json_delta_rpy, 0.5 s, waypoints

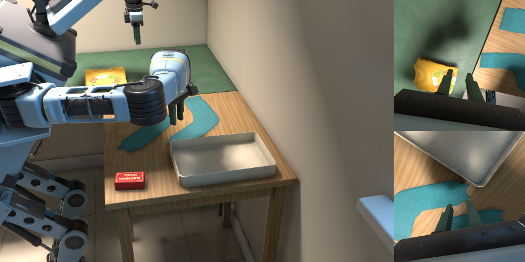R 514 -103 94, 0 -1 -100, -74 -67 0, 30. L 450 360 222, 0 0 -100, 0 -100 0, 30. Base. Camera 294 -1253 756, 21 83 -52, 97 -25 0

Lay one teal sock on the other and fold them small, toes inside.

{"right": {"position": {"x": 2.3, "y": -1.7, "z": -23.6}, "rotation": {"roll": 0.0, "pitch": 0.0, "yaw": -2.5}}, "left": {"position": {"x": 0.2, "y": 0.4, "z": -0.3}, "rotation": {"roll": 0.0, "pitch": 0.1, "yaw": 0.0}}, "base": {"forward": -0.1, "left": -0.1, "turn_left": 0.0}}
